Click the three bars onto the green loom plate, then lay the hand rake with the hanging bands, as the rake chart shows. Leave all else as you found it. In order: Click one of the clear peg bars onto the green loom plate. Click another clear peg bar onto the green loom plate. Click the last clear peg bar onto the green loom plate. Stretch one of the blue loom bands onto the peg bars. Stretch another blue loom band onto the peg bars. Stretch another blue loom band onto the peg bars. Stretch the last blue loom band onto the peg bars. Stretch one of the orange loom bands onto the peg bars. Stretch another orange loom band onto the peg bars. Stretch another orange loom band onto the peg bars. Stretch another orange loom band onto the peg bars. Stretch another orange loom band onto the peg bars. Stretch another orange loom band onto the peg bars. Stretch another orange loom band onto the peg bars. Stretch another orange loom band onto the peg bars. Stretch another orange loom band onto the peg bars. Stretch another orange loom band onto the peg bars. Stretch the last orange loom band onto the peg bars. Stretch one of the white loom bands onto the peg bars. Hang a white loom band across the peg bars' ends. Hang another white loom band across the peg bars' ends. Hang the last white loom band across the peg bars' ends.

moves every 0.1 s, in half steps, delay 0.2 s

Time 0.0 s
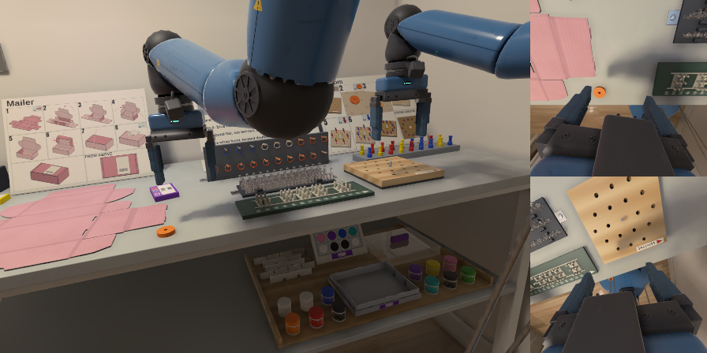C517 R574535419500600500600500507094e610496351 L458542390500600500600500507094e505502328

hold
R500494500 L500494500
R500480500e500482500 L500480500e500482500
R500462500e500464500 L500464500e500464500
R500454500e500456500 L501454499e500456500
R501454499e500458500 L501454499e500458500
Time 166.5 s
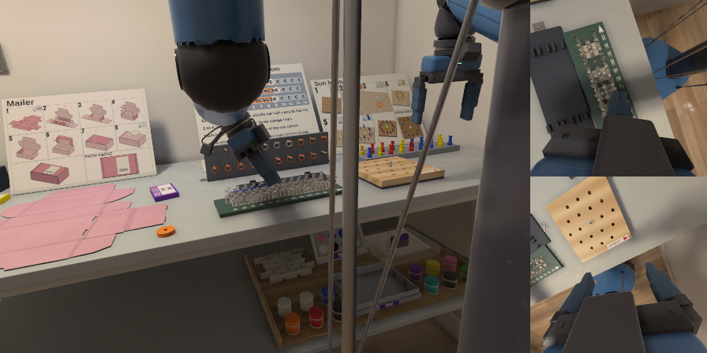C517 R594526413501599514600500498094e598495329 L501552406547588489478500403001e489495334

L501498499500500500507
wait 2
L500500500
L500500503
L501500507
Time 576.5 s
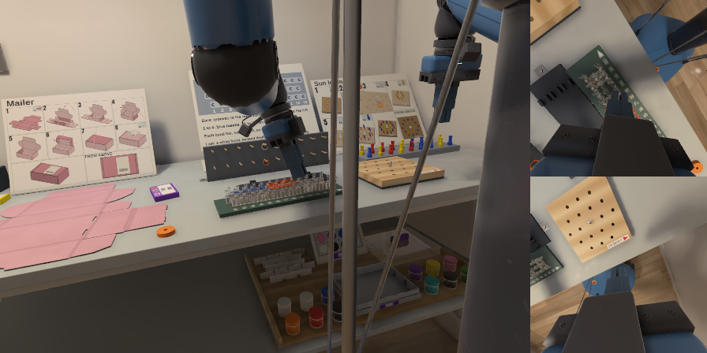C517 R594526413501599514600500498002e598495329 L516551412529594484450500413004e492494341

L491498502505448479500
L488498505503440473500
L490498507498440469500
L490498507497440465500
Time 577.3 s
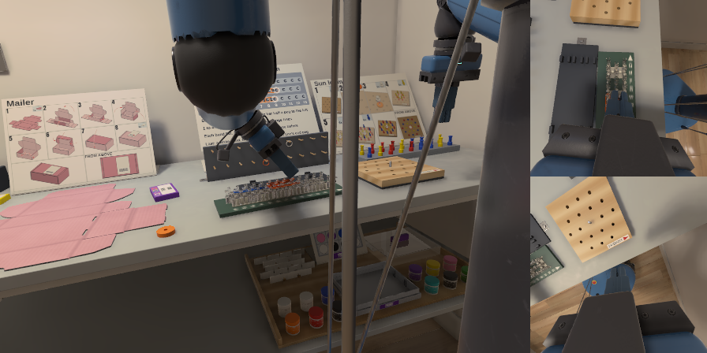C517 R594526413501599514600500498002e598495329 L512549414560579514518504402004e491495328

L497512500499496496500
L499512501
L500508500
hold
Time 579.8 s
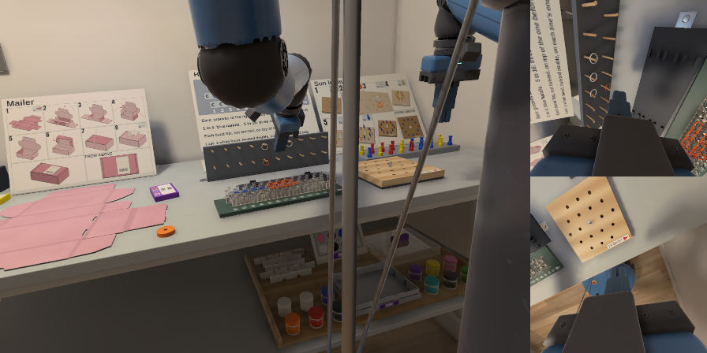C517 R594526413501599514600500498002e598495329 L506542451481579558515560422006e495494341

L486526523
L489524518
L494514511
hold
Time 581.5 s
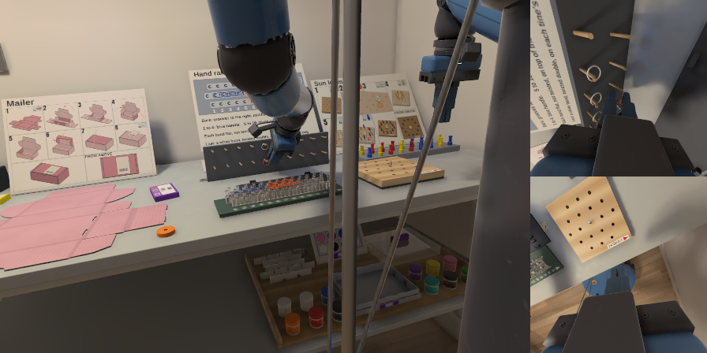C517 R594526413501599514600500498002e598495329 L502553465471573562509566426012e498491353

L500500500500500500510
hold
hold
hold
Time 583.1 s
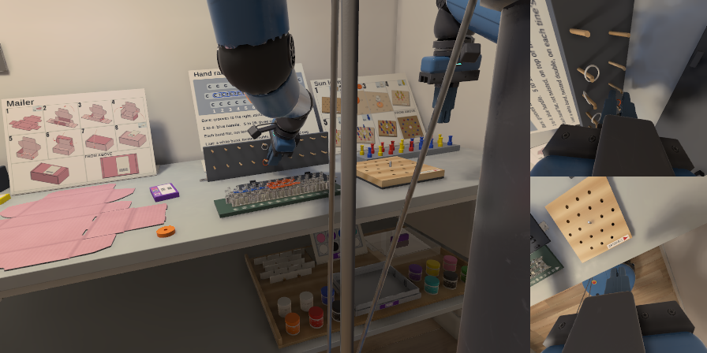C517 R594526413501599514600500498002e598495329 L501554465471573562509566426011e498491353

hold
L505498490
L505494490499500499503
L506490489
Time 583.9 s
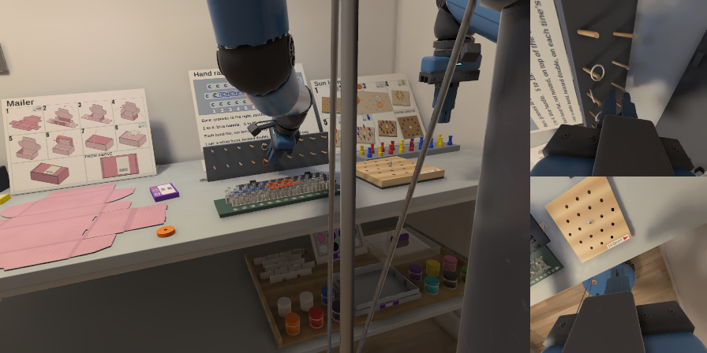C517 R594526413501599514600500498002e598495329 L501552465472574561509566425013e498491353

L511468479
hold
L511470485504500499500
hold
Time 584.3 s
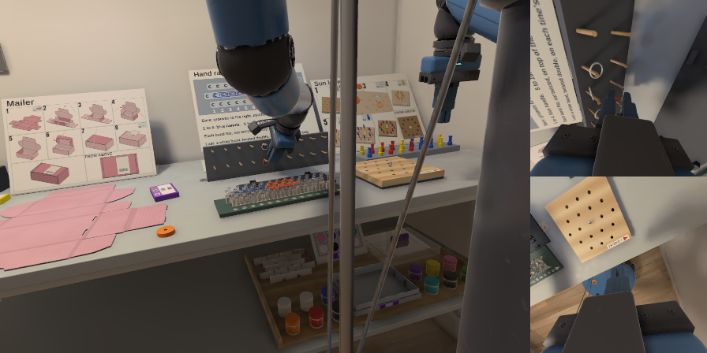C517 R594526413501599514600500498002e598495329 L501551464471574560509565425014e498491352

hold
hold
hold
hold
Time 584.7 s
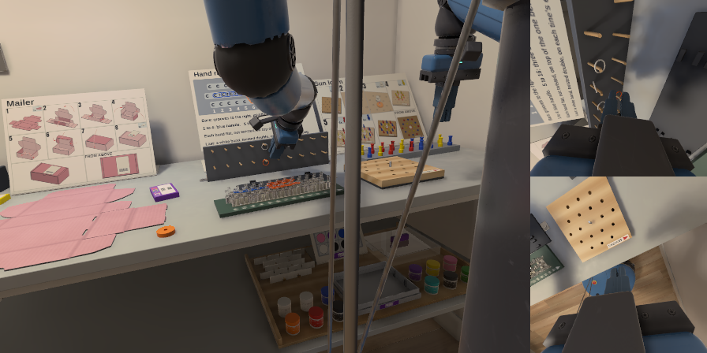C517 R594526412501599514600500498002e598495329 L503548461472573562510566426010e498492349

hold
hold
hold
hold
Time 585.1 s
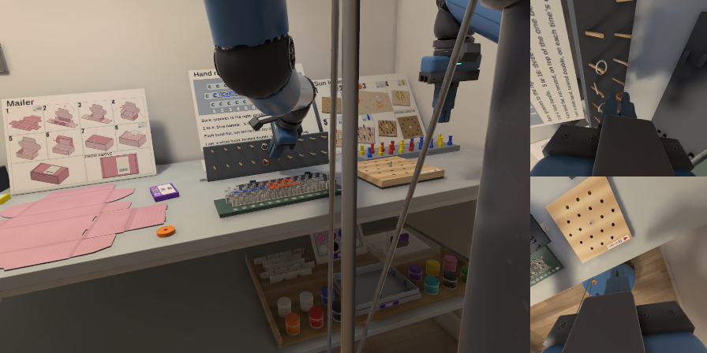C517 R594526413501599514600500498002e598495330 L502548462471573562510566426010e498492350

L500498500500500500490
hold
hold
hold
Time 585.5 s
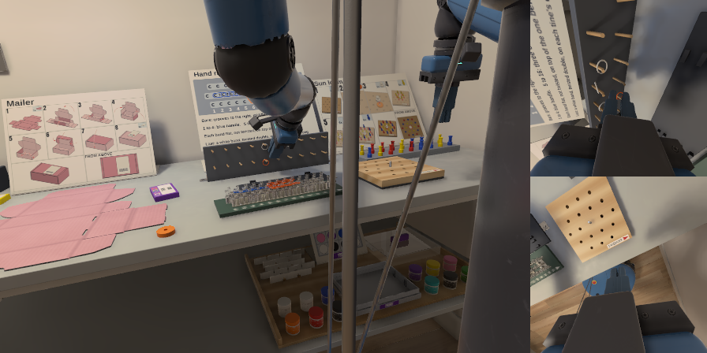C517 R594526413501599514600500498002e598495329 L502548462471573562510566426010e498492350

hold
hold
L500500500
hold
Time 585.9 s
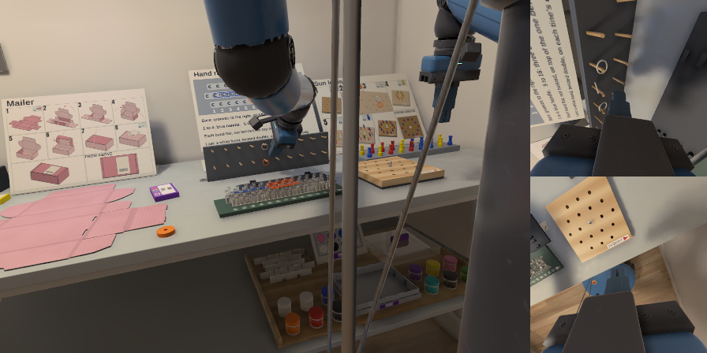C517 R594526413501599514600500498002e598495329 L502548462471573562510566426000e498492350

hold
hold
L500498500500500500512
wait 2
L500500500
hold
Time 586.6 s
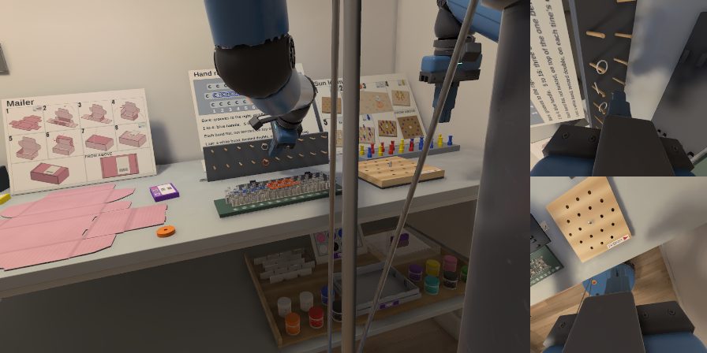C517 R594526413501599514600500498002e598495329 L503548462471573562510566426000e498492350

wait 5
L499504501
L498510504
L498510504
L497510506
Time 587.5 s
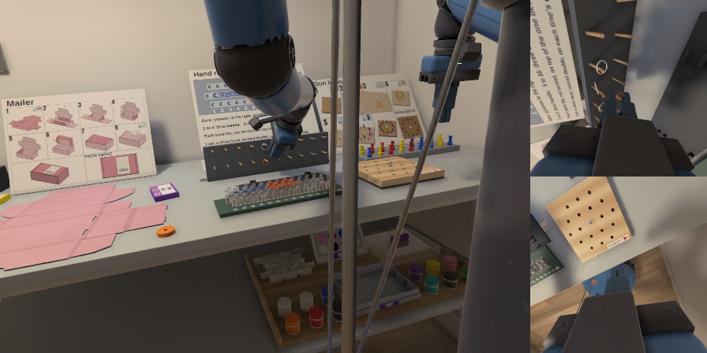C517 R594526413501599514600500498002e598495329 L502548462471573562510566426012e498492350

L497510506
L497510506
L498510507
L498510507
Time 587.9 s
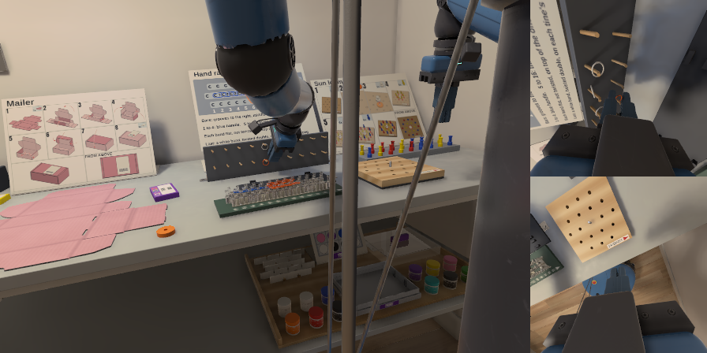C517 R594526413501599514600500498002e598495329 L502550463471573562510566426012e498491351

L495506507
L495506507
L497506506
L495508507
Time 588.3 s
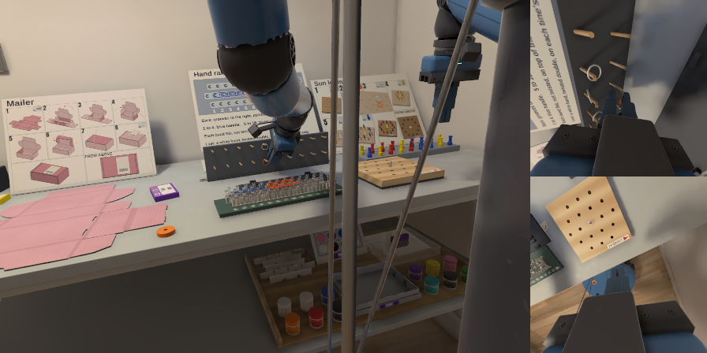C517 R594526413501599514600500498002e598495329 L501553465471573562510566426012e498491353

L495508507
L496506504
hold
L500500500500500500497
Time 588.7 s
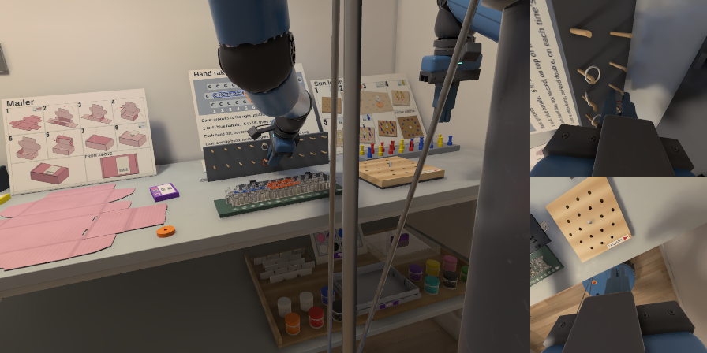C517 R594526413501599514600500498002e598495329 L500554466471573562510566426012e498490355

hold
L500498500
hold
hold
hold
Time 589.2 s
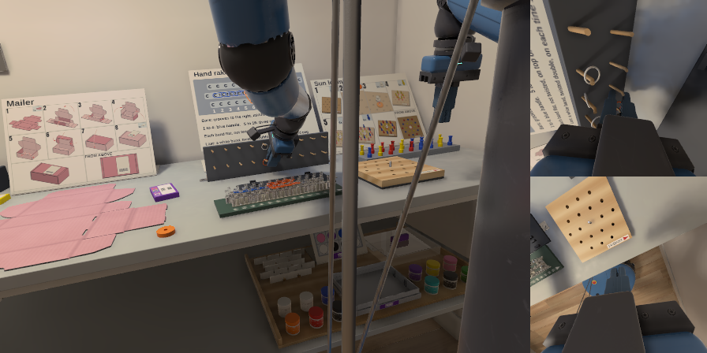C517 R594526413501599514600500498002e598495329 L500555467471573562510566426012e498490356

L500500500500500500497
hold
hold
hold
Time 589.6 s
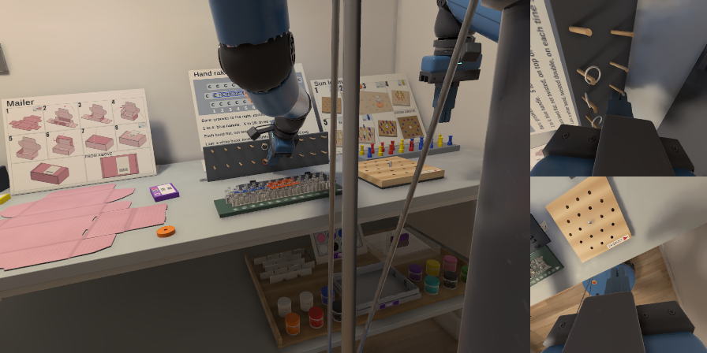C517 R594526413501599514600500498002e598495329 L500555467471573562510566426001e498490356

hold
L500498500
hold
L500498500
L500498503
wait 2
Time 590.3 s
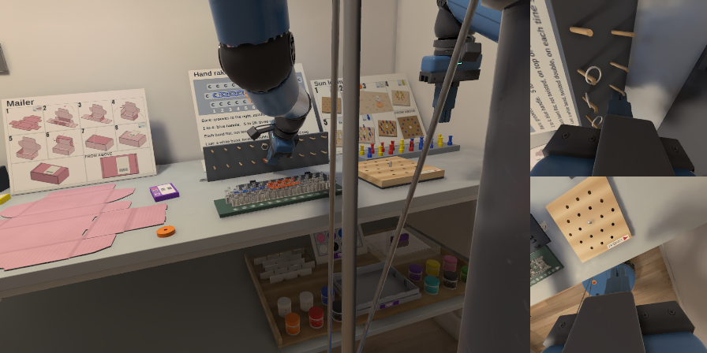C517 R594526413501599514600500498002e598495329 L500554467471573562510566426001e498490356

hold
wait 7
L500494497
L500488494
L503490489
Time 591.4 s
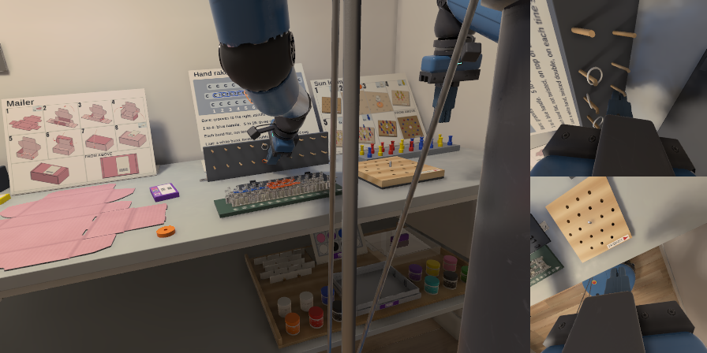C517 R594526413501599514600500498002e598495329 L500554467471573562510566426001e498490356

L505496482
L508498476
L508502471
L507506466
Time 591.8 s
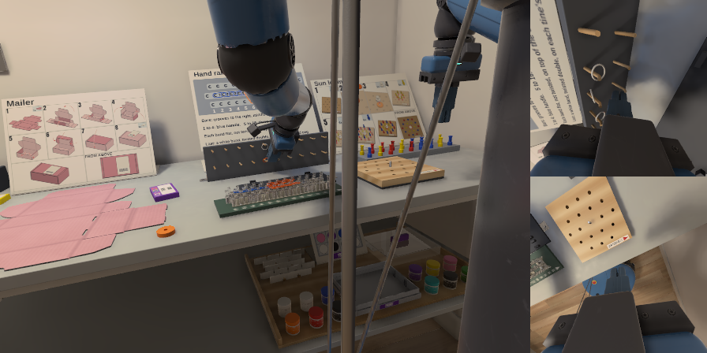C517 R594526413501599514600500498002e598495329 L501552465471573562510567426001e498491354

L505498476499500501500
L505496479496500498500
L505498479490500495500
L505496479485500492500
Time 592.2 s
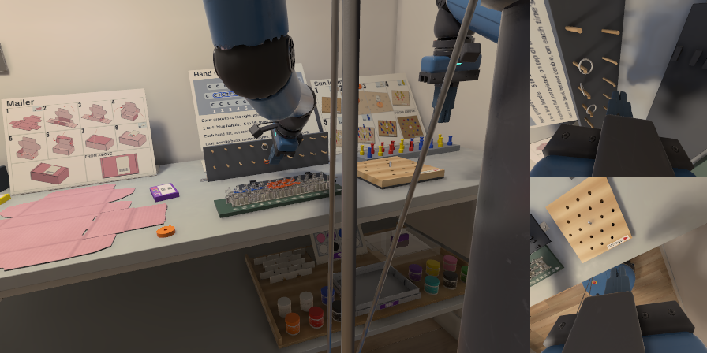C517 R594526413501599514600500498002e598495330 L502553460471574561510565425001e497492349

L505494479479500489500
L504494480478500488500
L505492482476500489500
L506492480475500488500
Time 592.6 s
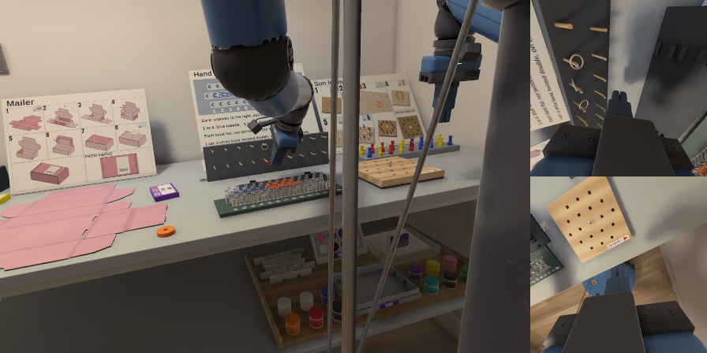C517 R594526413501599514600500498002e598495329 L503552454476583550514554417001e497492348

L505498476474500486500
L505496479474500486500
L505496479474498489500
L504496478474498489500
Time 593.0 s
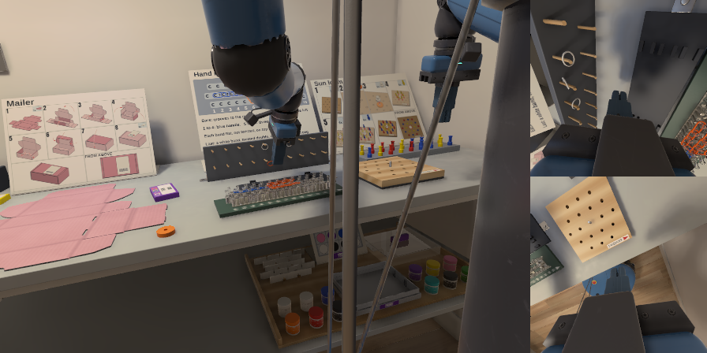C517 R594526413501599514600500498002e598495329 L505551450485593533518536408001e497492351

L505494476475500488500
L505494473477500486500
L505494473477500486500
L505496473479500486500
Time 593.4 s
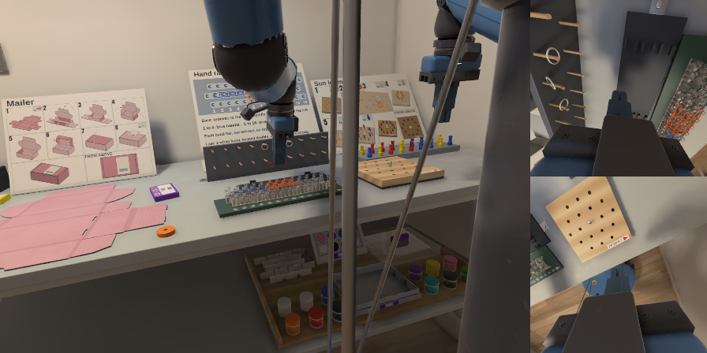C517 R594526413501599514600500498002e598495329 L506550444493599514520516403001e496490357

L505496473486500488500
L507494472495500488500
L507494472499500487500
L505494471500500489500
